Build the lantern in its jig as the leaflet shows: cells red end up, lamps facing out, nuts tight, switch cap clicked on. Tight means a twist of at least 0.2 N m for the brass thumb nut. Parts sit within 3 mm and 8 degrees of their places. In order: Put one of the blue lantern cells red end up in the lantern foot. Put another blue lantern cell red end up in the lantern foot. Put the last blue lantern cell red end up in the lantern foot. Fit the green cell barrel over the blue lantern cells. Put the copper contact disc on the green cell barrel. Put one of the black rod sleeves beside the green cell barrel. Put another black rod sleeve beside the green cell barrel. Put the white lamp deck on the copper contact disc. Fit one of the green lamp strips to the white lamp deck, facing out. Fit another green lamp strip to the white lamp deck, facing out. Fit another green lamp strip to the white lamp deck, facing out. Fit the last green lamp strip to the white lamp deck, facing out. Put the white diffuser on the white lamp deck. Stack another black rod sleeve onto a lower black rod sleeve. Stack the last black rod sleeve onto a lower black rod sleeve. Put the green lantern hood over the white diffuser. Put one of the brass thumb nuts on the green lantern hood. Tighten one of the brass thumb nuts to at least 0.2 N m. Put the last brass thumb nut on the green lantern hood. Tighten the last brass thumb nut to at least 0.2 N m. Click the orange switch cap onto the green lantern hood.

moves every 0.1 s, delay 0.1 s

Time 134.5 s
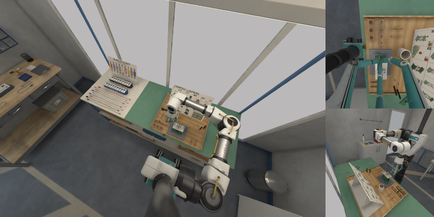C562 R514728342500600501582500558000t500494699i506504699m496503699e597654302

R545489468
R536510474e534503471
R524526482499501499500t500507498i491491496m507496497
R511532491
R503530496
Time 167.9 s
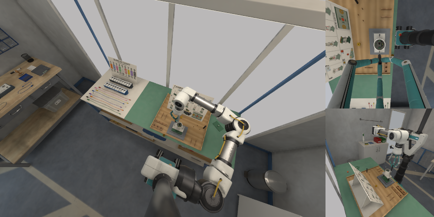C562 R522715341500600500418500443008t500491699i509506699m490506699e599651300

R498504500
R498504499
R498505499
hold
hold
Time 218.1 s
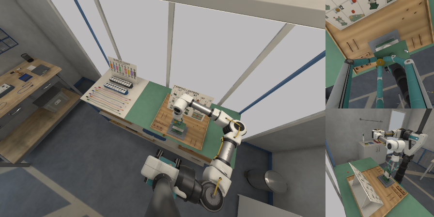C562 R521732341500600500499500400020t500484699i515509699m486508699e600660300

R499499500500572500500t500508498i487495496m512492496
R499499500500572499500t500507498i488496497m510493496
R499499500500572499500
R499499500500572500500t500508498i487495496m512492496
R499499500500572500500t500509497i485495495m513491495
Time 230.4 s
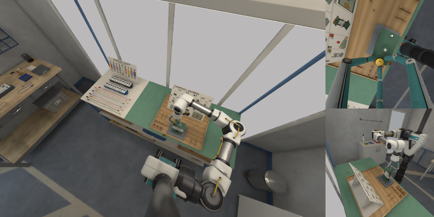C562 R522732341500600500465500406032t500478699i519511699m481511699e600661300

R498499499501428500500
R498499499500428500500
R498499499500428500500
R499499499500429500500
R499499499500429500500
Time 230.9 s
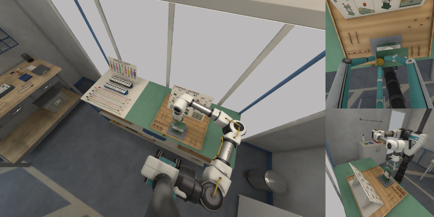C562 R521732341500600500563500422032t500478699i519511699m481511699e600660300

R499499499500429500500
R498499499500428500500
R498499500500428500500
R498500500500428500500
R499500500500428500500
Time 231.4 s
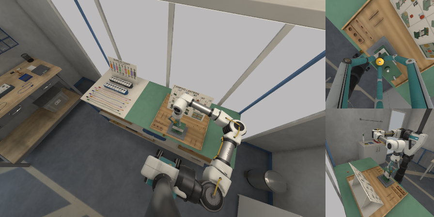C562 R522732341500600499599500514032t500478699i519511699m481511699e600659300

R499499499500428500500
R499499499500428500500
R498499499500428501500
R498500499500429501500e503496498
R499500500500429500500
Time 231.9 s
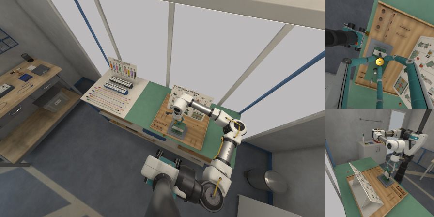C562 R521732341500600500539500592032t500478699i519511699m481511699e600658300

R499500500500428500500
R499501499500428500500
R498501499500428500500
R499500499500441500500
R498500499500463500500
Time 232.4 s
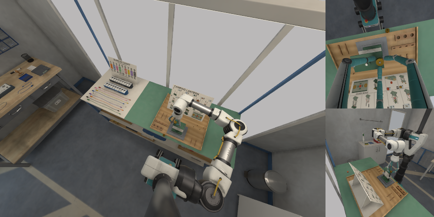C562 R522733341500600500443500582032t500478699i519511699m481511699e600658300

R498499500500483500500
hold
hold
hold
Rt500504500i496498500m504498500
hold
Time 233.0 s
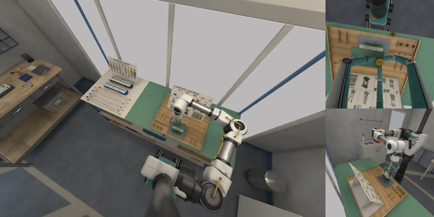C562 R522733341500600500431500572031t500478699i519511699m481511699e600658300

Rt500504500i496498500m504498500
Rt500504500i496498500m504498500
Rt500504500i496497500m504497500
Rt500501500i499499500m501499500
Rt500504498i494496497m506496497
Rt500508497i489493495m511493495
Rt500511496i486492494m514492494
R499499499m513492495
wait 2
R499499499500523500500i488491495
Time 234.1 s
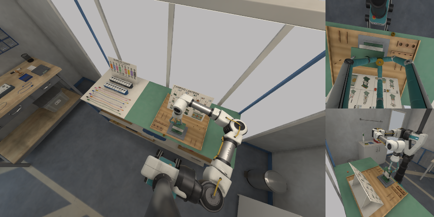C562 R522733341500600500431500572019t500484699i514509699m487508699e600658300

R499499499500546500500
R499499499500564500500
R499499499500570499500
R498499499500572499500
R498499499500572499500i486493495m511490495
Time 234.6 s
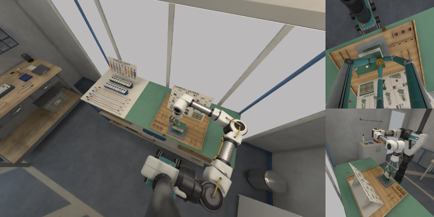C562 R522733341500600500495500600019t500484699i515508699m487509699e600658300

R498499499500572500500
R498499499500572500500
R498499499500572500500
R498499499500572500500e503500498
R498499499500571500500
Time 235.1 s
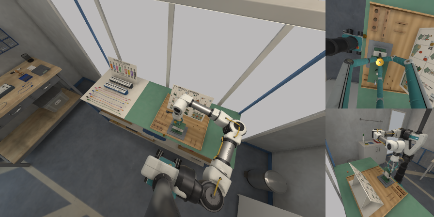C562 R522733341500600500583500555019t500484699i514508699m487509699e600660300

R498499499500571500500
R498499499500572499500
R498499499500572499500m511489495
R498499500500572499500
R498499500500572500500
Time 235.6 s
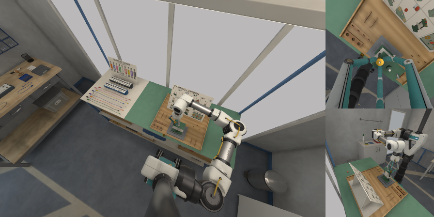C562 R522733341500600500590500457019t500484699i514508699m487508699e600660300

R498499500500572500500
R498499500500572500500
R498499500500572500500
R498499500500572499500
R498499500500572499500
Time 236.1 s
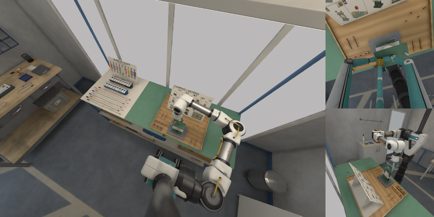C562 R521733341499600500509500400019t500484699i514508699m487508699e600662300

R498499500500572499500
R499499500500572500500
R499499500500572500500
R499499500500571500500e501502499
R499499500500571500500
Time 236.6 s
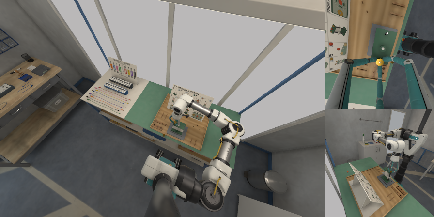C562 R521733341500600500419500442019t500484699i514508699m487508699e599664300

R499499500500572500500
R499499499500568500500
R499499499500549500500
R499499499500527499500
hold
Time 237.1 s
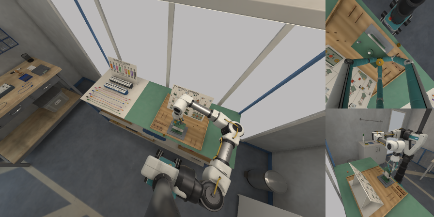C562 R521733341500600500404500528019t500484699i514508699m487508699e600665300

hold
R499499500500500500500
hold
Rt500505499i493496498m505494498
Rt500501500i499500500m500500501
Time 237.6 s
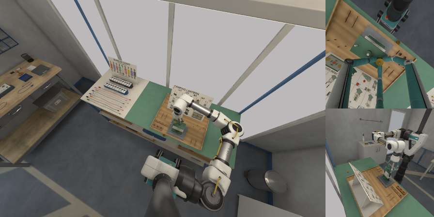C562 R522733341500600500405500532022t500483699i515509699m486509700e600665300

Rt500499500i501500500m499501500
Rt500498500i501501500m499501500
Ri501501499m498501499
Rt500497500i502501500m497501500
R498499499t500498500i502501500
hold
R498499499500488500500t500499500m498501500
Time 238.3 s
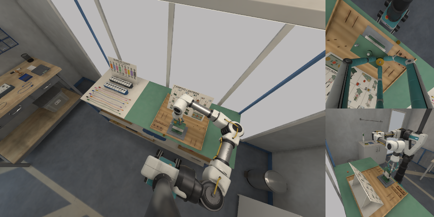C562 R522733341500600500405500532028t500480699i518511699m483511699e600665300

R498498499500467500500t500498500
R499498499500447500500i501500500
R499497499500436500500m499500500
R499498499500432500500
R498497499500431500500
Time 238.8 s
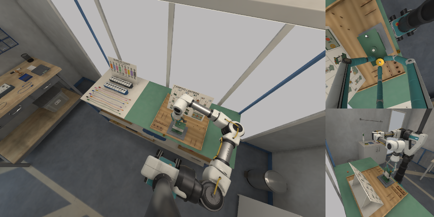C562 R522732341500600500406500465031t500478699i519511699m481511699e600664300

R498498499500431500500
R498497499500431500500
R498498499500431500500
R499498500501431500500
R499499500501430500500
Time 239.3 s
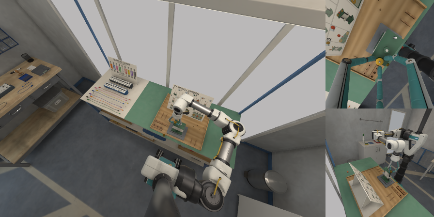C562 R521732341500600500478500402032t500478699i519511699m481511699e600662300

R499499500500430500500
R498499499500431500500
R498499499500431500500
R498499499500431500500
R499499499500431500500
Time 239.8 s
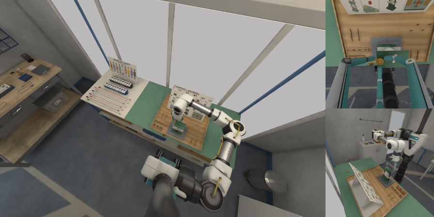C562 R521732341500600500571500429032t500478699i519511699m481511699e600661300

R499499500500431500500
R499499500500431500500
R498499500500431500500
R498499499500430500500
R498500499500430500500
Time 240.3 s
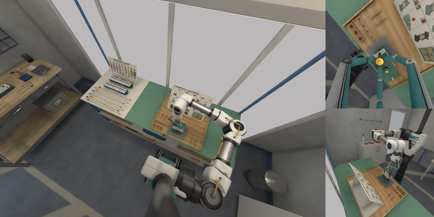C562 R522732341500600500598500521032t500478699i519511699m481511699e600659300

R499500499500431500500
R499500500500431500500
R499499500500431501500
R498500500500431500500
R498500499500431500500
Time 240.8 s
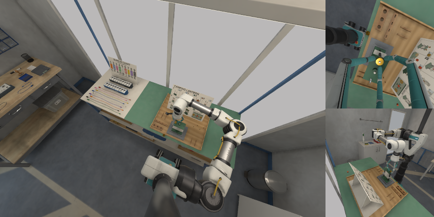C562 R522732341500600500526500597032t500478699i519511699m481511699e600659300

R498501499500431500500
R499500499500430500500e501497499
R499500499500442500500
R499500500500464500500
R498500499500484500500
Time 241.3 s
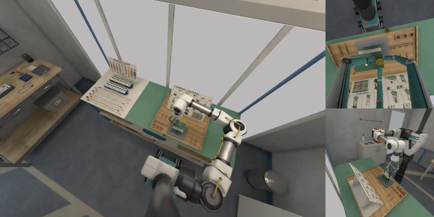C562 R522733341500600500450500587032t500478699i519511699m481511699e600659300

hold
hold
R499499500
Rt500504500i496498500m504498500
hold
Ri496498500m504498500
